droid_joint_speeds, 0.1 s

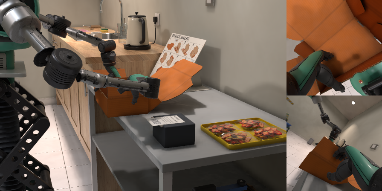R joints 36 45 -47 72 140 -70 -102, 462 -142 872, 2 67 -74, 3 74 67, 57, tips 15 11 125, 21 82 125, 4 83 125, -13 84 121, -28 86 109. L joints 67 36 -88 97 60 -76 62, 417 84 815, -50 2 -86, -86 3 50, 96, tips 15 13 123, 21 -106 124, 4 -105 125, -13 -107 121, -28 -105 102. Torso joints 299. Base. Camera 35 -1487 1249, 32 91 -26, 94 -33 0

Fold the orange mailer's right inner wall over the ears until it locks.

[0.07, -0.10, -0.10, 0.23, -0.24, 0.31, 0.26, 0.35, -0.001, -0.022, 0.000, 0.000, 0.020, -0.001, 0.000, 0.023, -0.001, 0.000, 0.016, 0.000, 0.000, 0.015, 0.000, 0.00, 0.00, 0.00, -0.01, 0.01, 0.01, -0.01, 0.08, 0.000, 0.000, 0.000, 0.000, 0.000, 0.000, -0.009, -0.009, 0.004, 0.000, 0.000, 0.000, 0.000, 0.000, 0.000, 0.000, 0.000, 0.000, 0.00]
